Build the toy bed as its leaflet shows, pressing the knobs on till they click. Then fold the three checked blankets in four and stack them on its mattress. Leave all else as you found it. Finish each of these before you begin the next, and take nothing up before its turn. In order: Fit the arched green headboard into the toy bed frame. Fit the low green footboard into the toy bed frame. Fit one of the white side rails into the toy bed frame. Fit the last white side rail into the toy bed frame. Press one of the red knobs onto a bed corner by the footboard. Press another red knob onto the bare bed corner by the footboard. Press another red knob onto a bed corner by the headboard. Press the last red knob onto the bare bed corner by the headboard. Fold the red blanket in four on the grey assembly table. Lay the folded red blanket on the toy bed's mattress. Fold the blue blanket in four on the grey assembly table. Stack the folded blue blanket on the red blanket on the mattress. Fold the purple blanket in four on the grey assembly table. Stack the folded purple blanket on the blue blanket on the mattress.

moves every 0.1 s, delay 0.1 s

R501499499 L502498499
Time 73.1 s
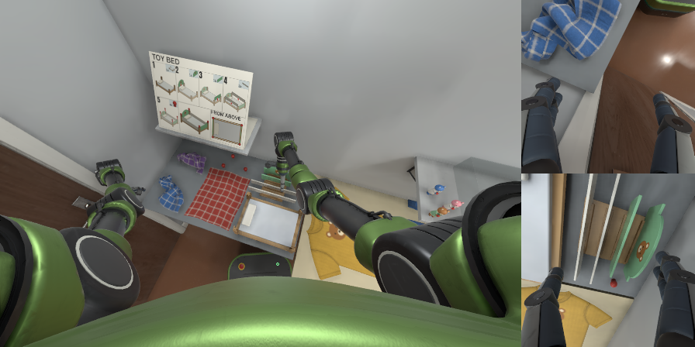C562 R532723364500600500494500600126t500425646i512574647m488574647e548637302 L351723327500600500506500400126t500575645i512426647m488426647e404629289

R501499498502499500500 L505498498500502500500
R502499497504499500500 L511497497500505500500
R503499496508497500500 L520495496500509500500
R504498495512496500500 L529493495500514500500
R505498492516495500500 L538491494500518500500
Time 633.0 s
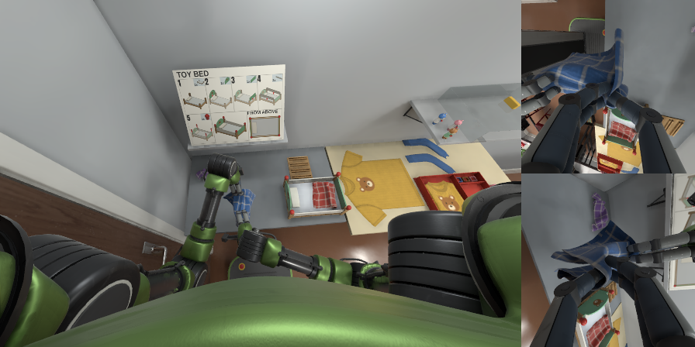C563 R477691299475554580500417556000t500493646i512504648m488505648e573654239 L474690325515595474497526596000t500506645i512495648m488494648e443657243

hold
hold
hold
hold
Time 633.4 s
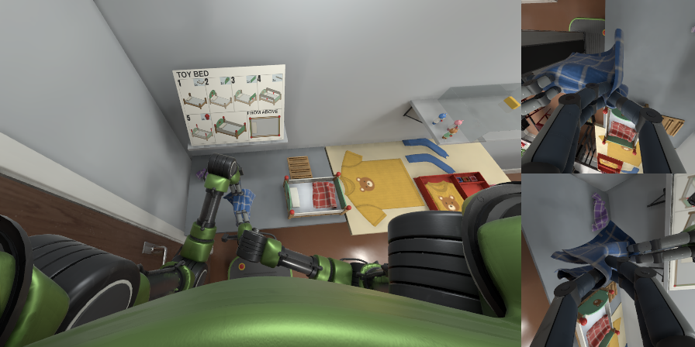C563 R477691299475554580500417556000t500493646i512504648m488505648e573654239 L474690325515595474497526596000t500506645i512495648m488494648e443657243

B500499500
B502494500
B504485500
B507474501
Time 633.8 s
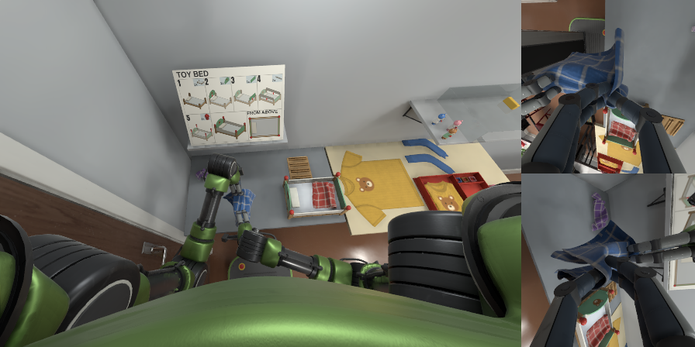C563 R478691299476554580500417556000t500493646i512504648m488505648e574654239 L475690326515595475497526596000t500506645i512495648m488494648e444657244

B510464501
B513454501
B515446501
B516440502
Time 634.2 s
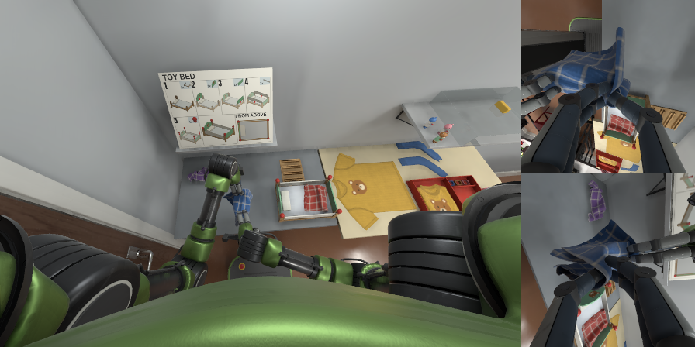C561 R484687308476554581501417556000t500493646i512504648m488505648e577651246 L481686335515595474498526596000t500506645i512495648m488494648e447653253

B517437502
B518434501
B518434501
B518435501
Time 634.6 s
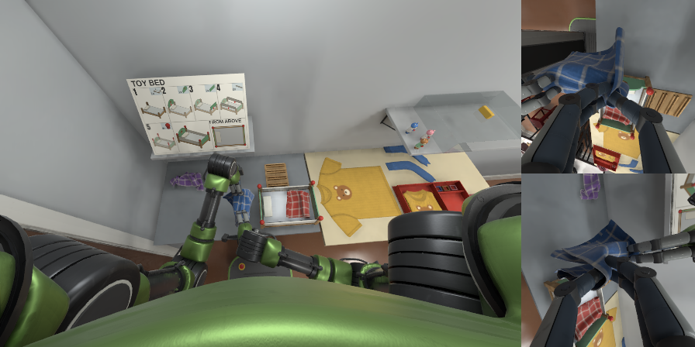C562 R488693303475554580500417556000t500493646i512504648m488505648e580656242 L485692329515595475497526596000t500506645i512495648m488494648e450659246

B517438502
B516442502
B514449501
B512457501
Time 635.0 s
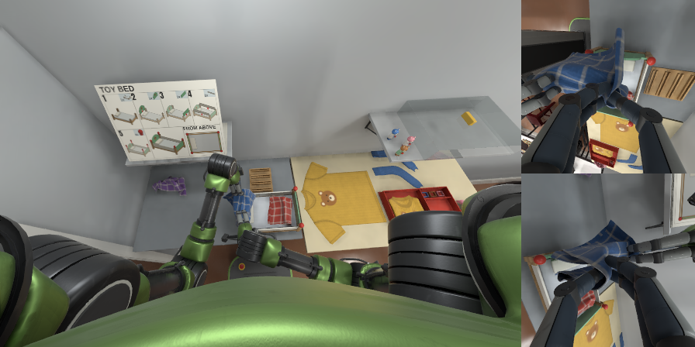C561 R484686307475554580501417556000t500493646i512504648m488505648e576650246 L481685334515596474497526596000t500506645i512495648m488494648e446652251

B509467501
B506477501
B503488500
hold
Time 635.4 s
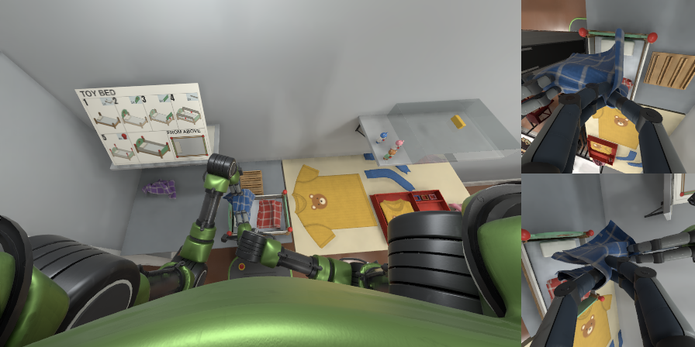C562 R482693304475554580500417556000t500493646i512504648m488505648e576657243 L479692330515596474497526596000t500506645i512495648m488494648e446659248

hold
hold
hold
hold
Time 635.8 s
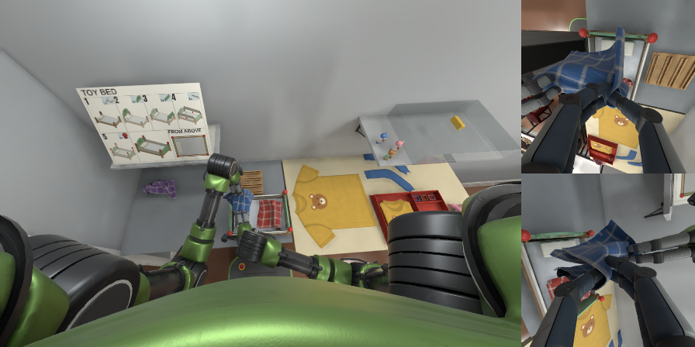C562 R478694300474554580499417556000t500493646i512504648m488505648e576658243 L475694327516595475495526596000t500506645i512495648m488494648e446661244

hold
hold
hold
hold
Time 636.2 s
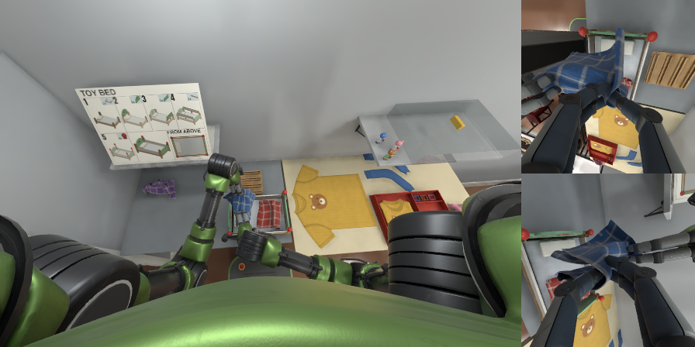C562 R483693304475554580500417556000t500493646i512504648m488505648e578657244 L480692331515595474497526596000t500506645i512495648m488494648e448659249

hold
hold
hold
hold
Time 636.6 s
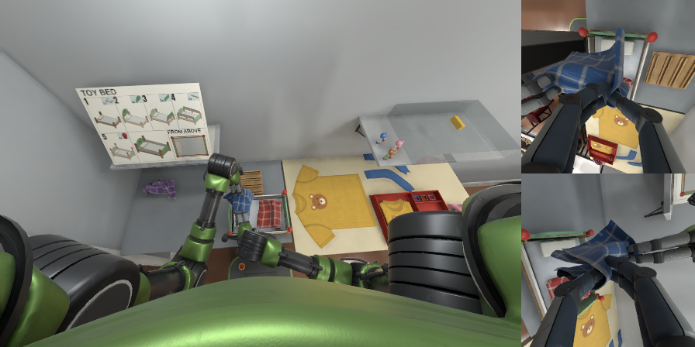C561 R482691310476554580500417556000t500493646i512504648m488505648e578654249 L479690336515595474497526596000t500506645i512495648m488494648e448657254

hold
hold
hold
hold
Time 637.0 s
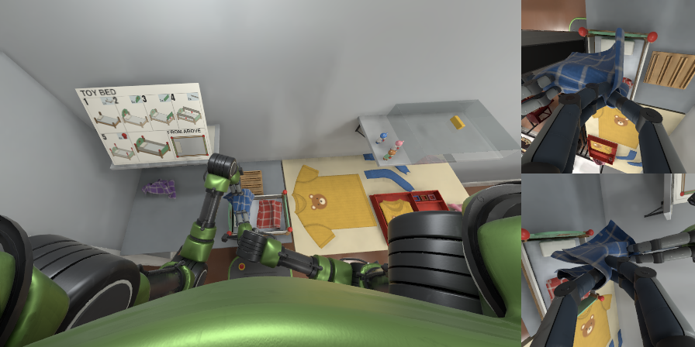C561 R482691310476554580500417556000t500493646i512504648m488505648e577654249 L479690336515595474497526596000t500506645i512495648m488494648e447657254

hold
R500500499500499501500 L500500499500500502500
R499500500500499503500 L499500500499500504500
R498501501499498506500 L498500501499500507500
R496501501499497508500 L497500502498500509500
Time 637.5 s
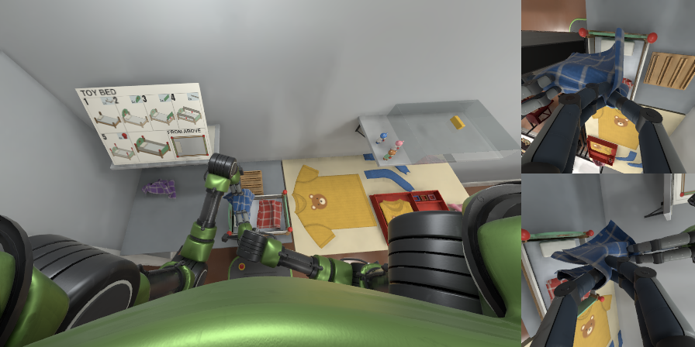C561 R482691310475554580501417556000t500493646i512504648m488505648e578654249 L479690336514596474497527596000t500506645i512495648m488494648e448657255

R496501502498496510500 L496501502498501512500
R495501502498495511500 L496502502498501513500
R495501503497495512500 L495502503498501515500
R494502502497495512500 L495501503498500515500
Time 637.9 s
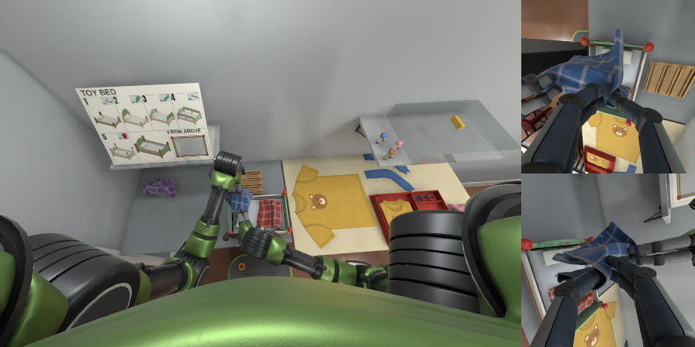C561 R480691311467553578506419558000t500493646i512504648m488505648e580654247 L478691337503596472494528596000t500506645i512495648m488494648e449657258

R494502502497495512500 L495501503497500515500
R494502502497495512500 L495501503497500515500
R495502502497495511500 L495501503497500513500
R496502502498496510500 L496501502498500512500
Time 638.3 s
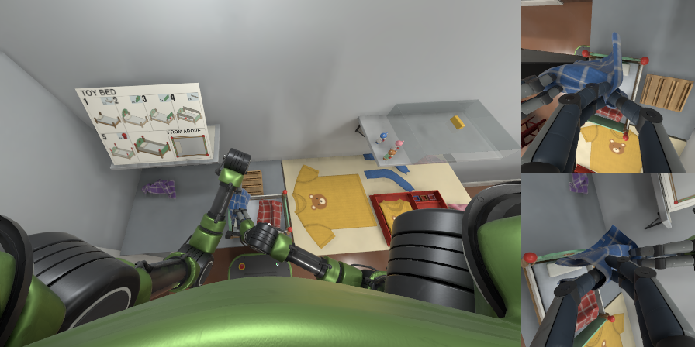C561 R478692312457551575513422561000t500493646i512504648m488505648e582653243 L476691338488594469490530595000t500506645i512495648m488494648e451656262

R496501501498496508500 L497501502499500509500
R497500500499497506500 L497501501499500507500
R498500500499498504500
R499500499
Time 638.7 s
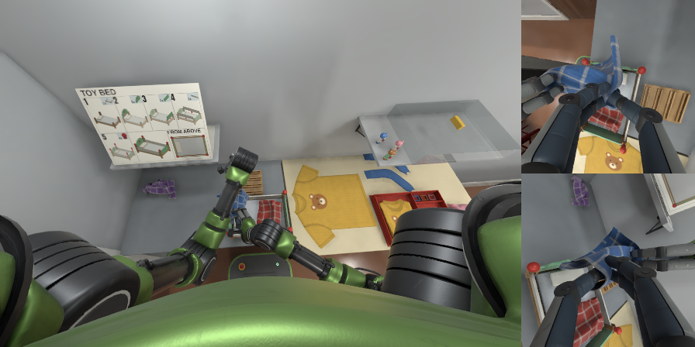C561 R477692312449548571518425563000t500493646i512504648m488505648e583652240 L474692339478592467487530594000t500506645i512495648m488494648e453655265

L500499500500500501500
L500499499
hold
hold
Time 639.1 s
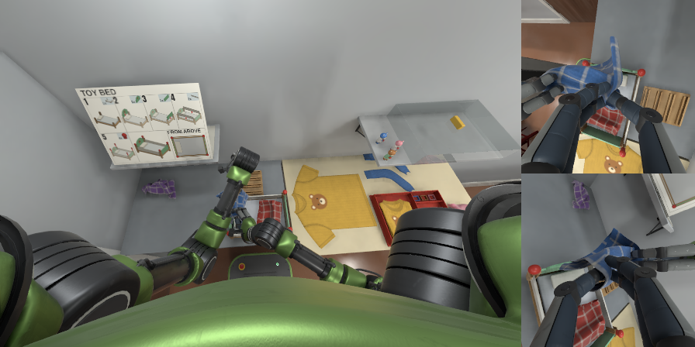C561 R476693313448547571519425564000t500493646i512504648m488505648e583652240 L474692339476591467486531594000t500506645i512495648m488494648e454655265

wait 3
R500501499 L500502500
R500507499e500508500 L500508500e500508500
R500516499e500517500 L500516500e500517500
R500526498e500525500 L499526499e500525499
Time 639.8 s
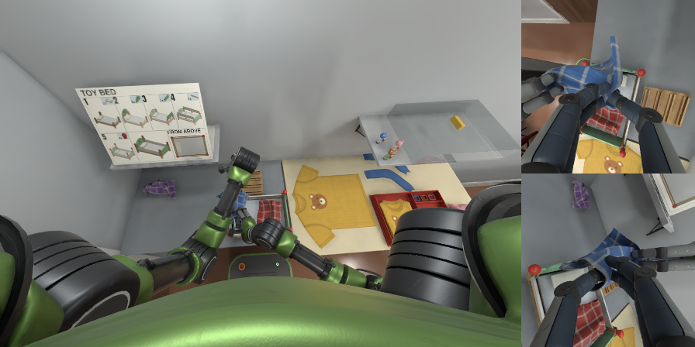C561 R476693313448547571519425564000t500493646i512504648m488505648e583652240 L474692339476591467486531594000t500506645i512495648m488494648e454656265

R500534498e500529500 L499533499e499529499
R499535498e500530500 L499534499e499530498
R500533498e500530500 L500533499e500530499
R499529498e500530500 L500529499e500530500
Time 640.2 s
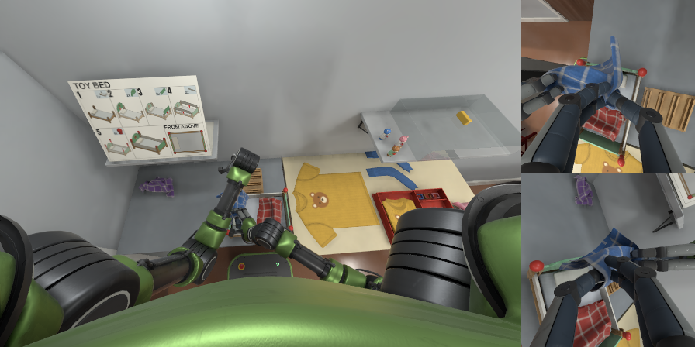C562 R473694307448547571519425564000t500493646i512504648m488505648e579651234 L471693334476591467486531594000t500506645i512495648m488494648e450655260

R500528498e500530500 L500529499e500530500
R500526499e500530500 L500526499e500530501
R500520499e500528500 L500520499e501528501
hold
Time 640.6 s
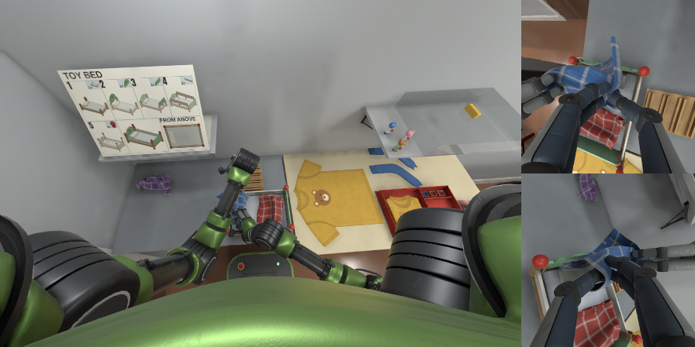C562 R473694305449547572520425564000t500493646i512504648m488505648e579651231 L471693332475591467487531594000t500506645i512495648m488494648e450655258

hold
L500501500
hold
hold
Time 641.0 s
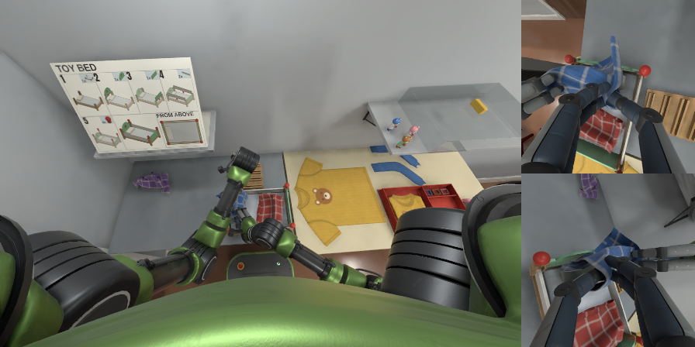C562 R471695305447547571519425564000t500493646i512504648m488505648e577655232 L468694331476591467486531594000t500506645i512495648m488494648e448658257

hold
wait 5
R501502498 L501502499
R502505498 L502505499
R503510499500500501500 L503509498500500501500
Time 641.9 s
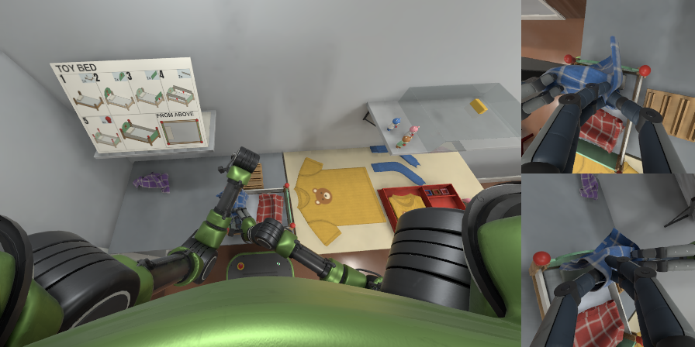C562 R471695305447547571519425564000t500493646i512504648m488505648e577655232 L468695331476591467486531594000t500506645i512495648m488494648e448658257

R505513499 L505513498500500502500
R508515499499500502500 L508515498500500504500
R512515499499501502500 L512515499500500505500
R516512500498501503500 L517512500500500507500
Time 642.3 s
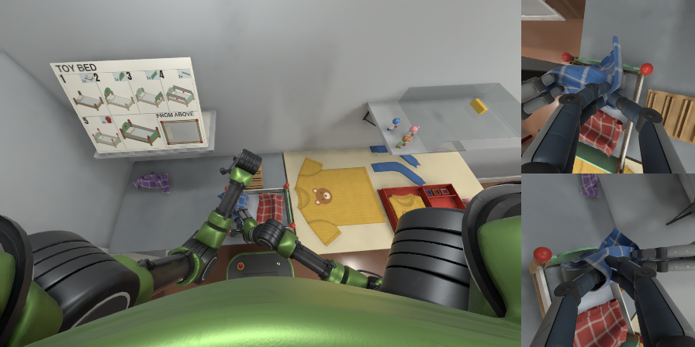C562 R472699305447547571520426564000t500493646i512504648m488505648e578654231 L470698331474591466485531594000t500506645i512495648m488494648e448658257

R519509500498501504500 L520509500499500509500
R521506500498501504500 L522507500499500510500
R522505499498502504500 L523505500499500510500
R521505500498502504500 L523505500499500509500
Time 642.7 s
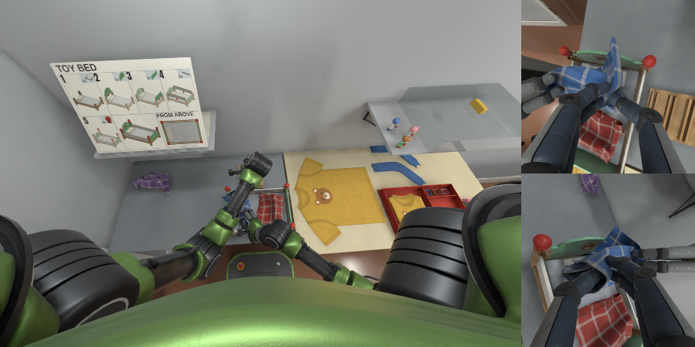C562 R477702305446547570523428565000t500493646i512504648m488505648e580653226 L475702331467588466483530594000t500506645i512495648m488494648e452657261

R521506499498503503500 L523505500499500508500
R521506500 L522507501499499506500
R521507500499503502500 L521507501499499504500
R520507500499503502500 L521507501499499503500
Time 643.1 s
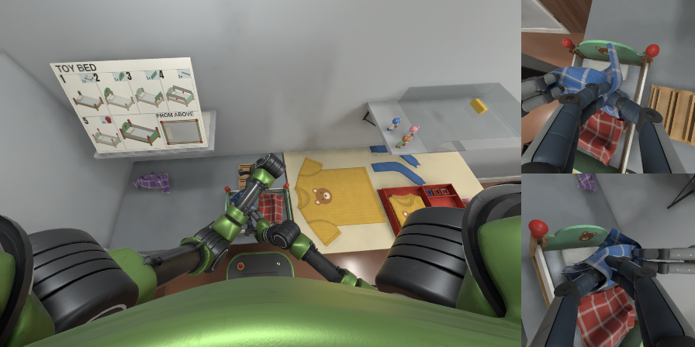C562 R484704305446546571527430566000t500493646i512504648m488505648e580651220 L482703332459584464480530593000t500506645i512495648m488494648e457655265

R520508499499503502500 L520507500
R518507499499503501500 L519507500499500502500
R516506499 L516506500500500502500
R513504499499502501500 L513504500
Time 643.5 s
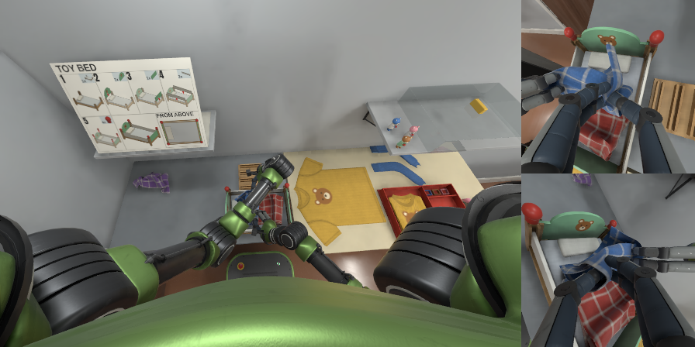C562 R490707306447546572530432566000t500493646i512504648m488505648e580649214 L488706332456582463478530593000t500506645i512495648m488494648e462653269

R510503499 L509503500500500501500
L506502500
R502501499500501500500
hold
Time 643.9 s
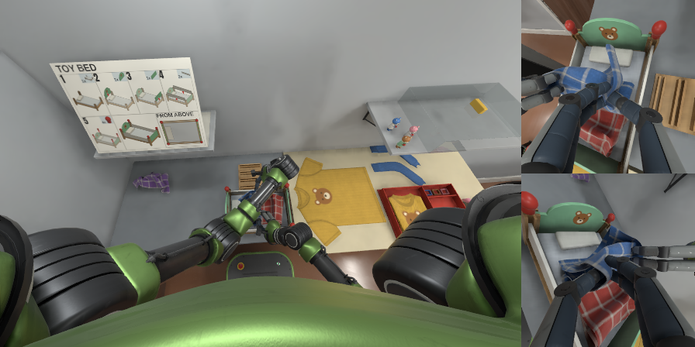C562 R498703312448546572532432566000t500493646i512504648m488505648e583643217 L496702338455581463477530593000t500506645i512495648m488494648e469647276

hold
hold
hold
hold
hold
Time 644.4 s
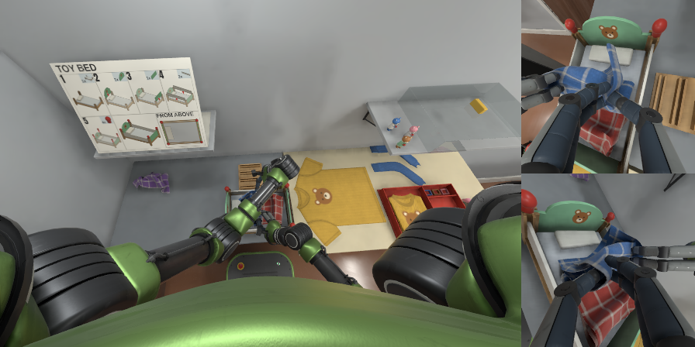C562 R494708306449546572532432566000t500493646i512504648m488505648e579648211 L492707332455581463478530593000t500506645i512495648m488494648e465652271

L498499499
R498499499
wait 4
R502501498 L501500499499500500500
R504502498 L504502499499501500500
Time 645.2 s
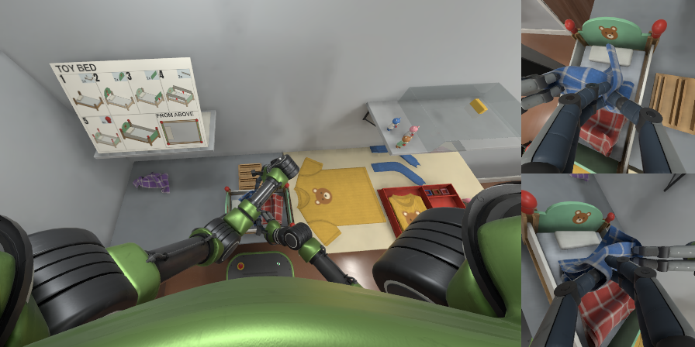C562 R494708306449546572532432566000t500493646i512504648m488505648e579648211 L492707332455581463478530593000t500506645i512495648m488494648e465652271

R508504499 L507503500498501500500
R511505499 L511505500497502500500
R514506499500501500500 L514506501496502500500
R516507499 L516507501496503500500
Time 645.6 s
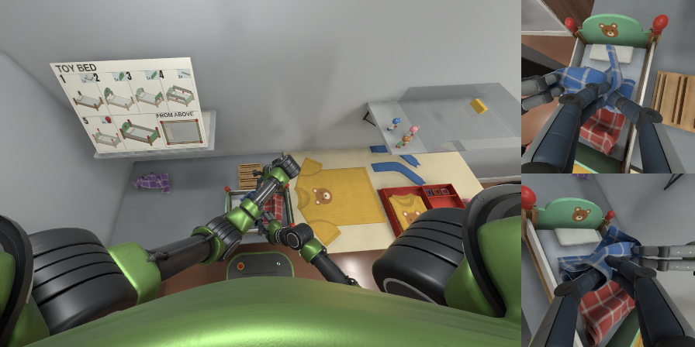C562 R496709306449546572533432566000t500493646i512504648m488505648e578647209 L493708332455580461478532592000t500506645i512495648m488494648e466651272

R517507500 L517507501495503499500
R518508500500501500500 L518507501495503499500
R517508500 L518508501495503499500
R517508500500501499500 L518508501495503499500
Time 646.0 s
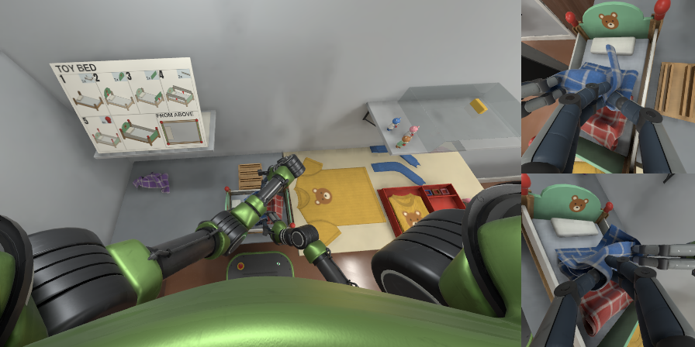C562 R505706312449546573533432566000t500493646i512504648m488505648e578641211 L503705339454578459481537591000t500506645i512495648m488494648e475643282

R517508499500501499500 L517509501495502498500
R517508499500501499500 L517509502495502498500
R517508499500502499500 L517509502494502498500
R516508499 L517508502494503498500
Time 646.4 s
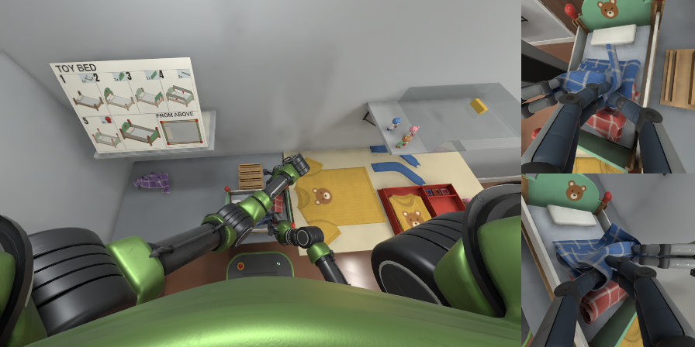C562 R511709312450546573533432566000t500493646i512504648m488505648e572641207 L508708339453576455484542589000t500506645i512495648m488494648e480639286

R515508499499501499500 L515507501495503498500
R513507499499501499500 L513506501495502498500
R510505499 L510505500496502498500
R508503499 L508504500
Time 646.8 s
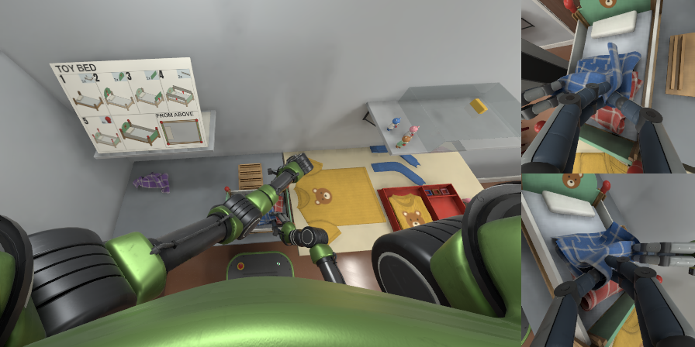C562 R516711313452547574534432566000t500493646i512504648m488505648e566640205 L513711340453574452487548587000t500506645i512495648m488494648e486633292

R505502499
hold
hold
hold
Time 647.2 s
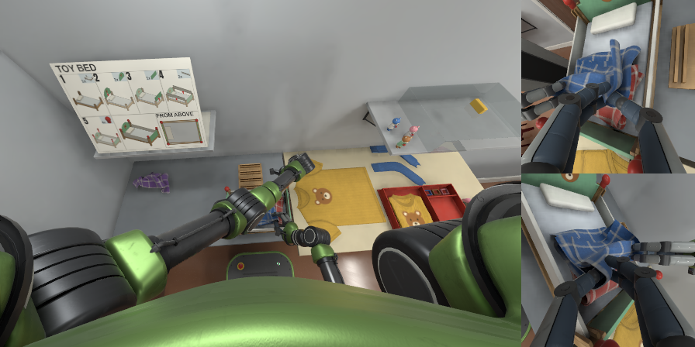C562 R518712313452548574534433566000t500493646i512504648m488505648e563641204 L516712340454573451488550586000t500506645i512495648m488494648e489630294

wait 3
R499499499t500516492i500487493m500487494
R499498500t500503496i500499497m500499497
R499497501t500489499i500514499m500513499
R499497502t500484500i500518499m500518499
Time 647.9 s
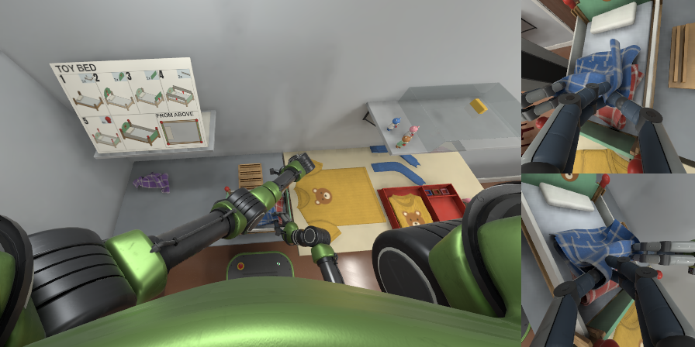C562 R518712313452548574534432566000t500493645i512505647m488505647e563641204 L516712340454574451488550586000t500506645i512495648m488494648e489630294

R499497502t500482500i500520499m500519499
R499497502t500490500i500511500m500511500
R499497502t500497500i500504500m500504500
R499497502
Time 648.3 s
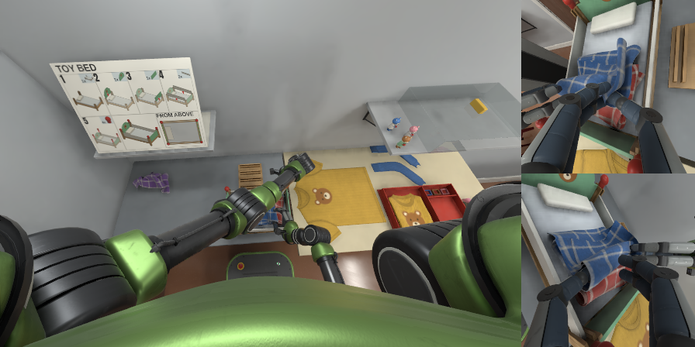C562 R518712314452548574534433566030t500476645i512523646m488523646e562641205 L516712340454574451489550586000t500506645i512495648m488494647e489630294

R499497502
R499497501m500499500
R498498498
R498498494
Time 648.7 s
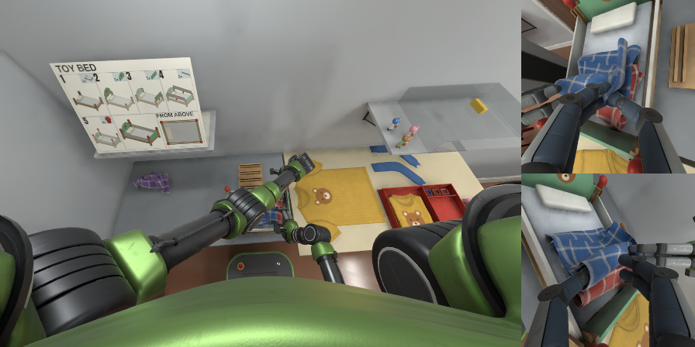C562 R518711315452548574534433566029t500476646i512523647m488523646e562641205 L516712340454574451489550586000t500506645i512495648m488494647e489630294

R498498490
R499497486
R499496483
R499494480
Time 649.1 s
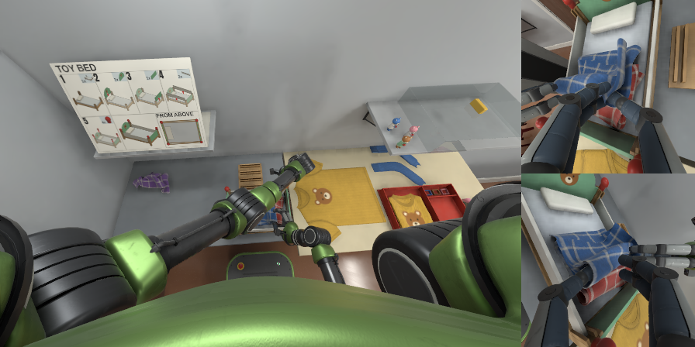C562 R518710312452548574534433566029t500476646i512523647m488522646e563640204 L516712340454574451489550586000t500506645i512495648m488494647e489630294

R499492479
R499490477
R500488477
R500486478
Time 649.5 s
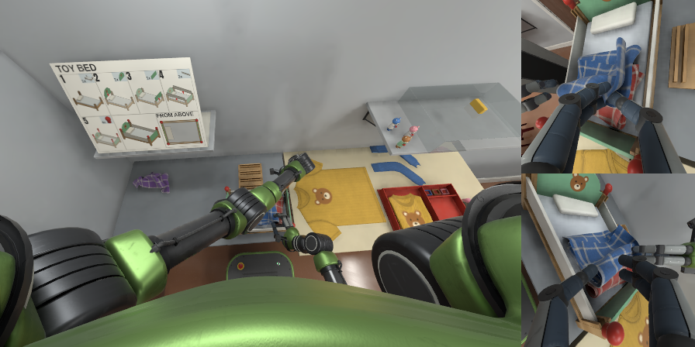C562 R518708306452548574534433566029t500476646i512523647m488522646e566637199 L516712340454574451488550586000t500506645i512495648m488494647e489630294

R500486480
R500487484
R500491489
hold
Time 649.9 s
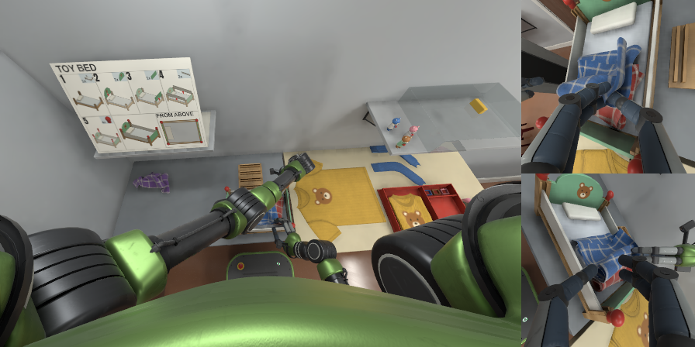C562 R518704300452548574534433566029t500476646i512523647m488522646e571632194 L516712340454574451488550586000t500506645i512495648m488494647e489629294

R499498497
hold
hold
L498500501t500485492i500516492
L496501503t500492495i500508495m500507495
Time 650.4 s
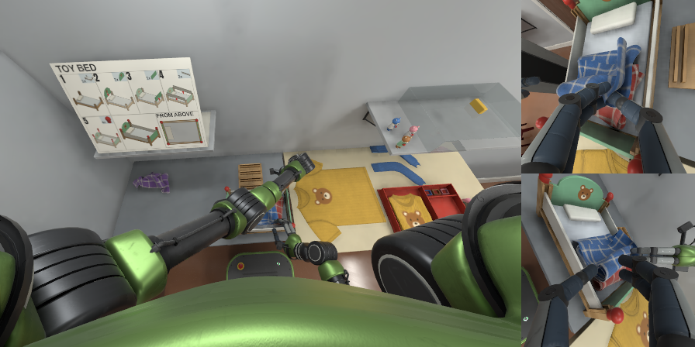C562 R518703299452548574534432566029t500476646i512523647m488522646e572631193 L516712340454574451488550586000t500506645i512495648m488494647e489630294

L494501504t500506499i500493498m500494498
L494502505t500516500i500483498m500484499
L494502505t500519501i500481499m500483500
L494502505m500486501
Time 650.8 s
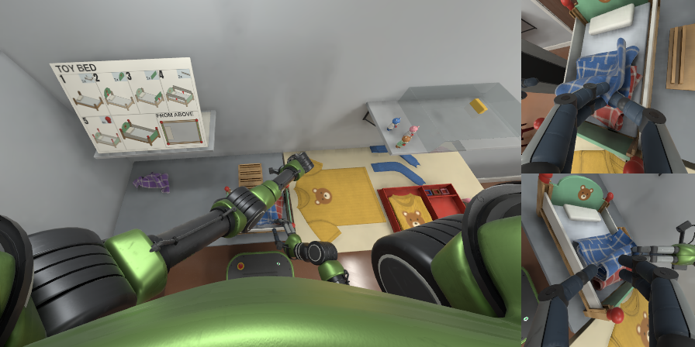C562 R518703299452548574534433566029t500476646i512523647m488522646e572631193 L514713341454574451488550586003t500511644i512491646m488490646e488629295

L493502504t500506501i500493501m500494501
L493502504m500498500
L493502504
L494502504i500501500
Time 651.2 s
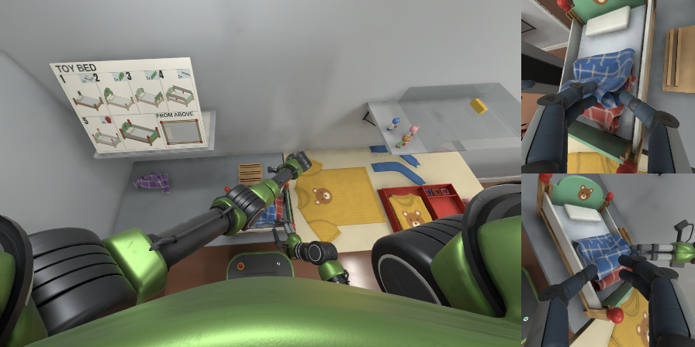C562 R518703299452548574534433566029t500476646i512523647m488522646e572631193 L513713343454574451488550586030t500524646i512477647m488477647e488628296

L494501503
L494501503
L492500502
L491499502
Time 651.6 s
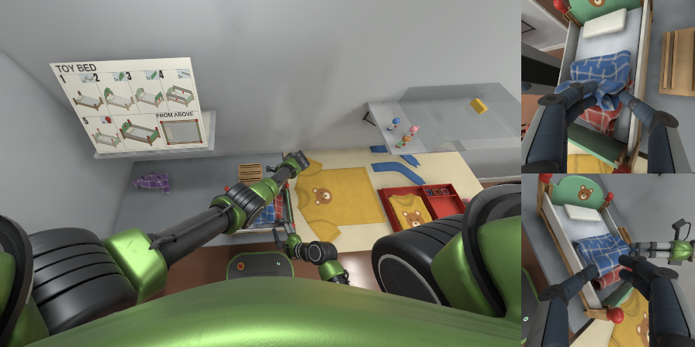C562 R518703299452548574534433566029t500476646i512523647m488522646e572631193 L511714344454574451489550586030t500524646i512477647m488477646e488628297

L490498502
L489498502
L489498502
L489498502
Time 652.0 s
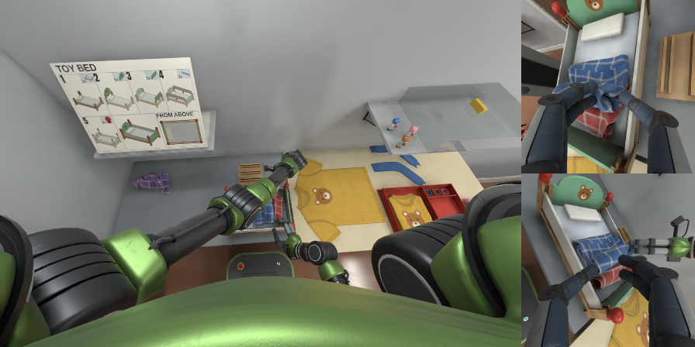C562 R518703299452548574534433566029t500476646i512523647m488522646e572631193 L509714345454574451488550586030t500524646i512477647m488477646e486629297

L492498502
hold
hold
hold
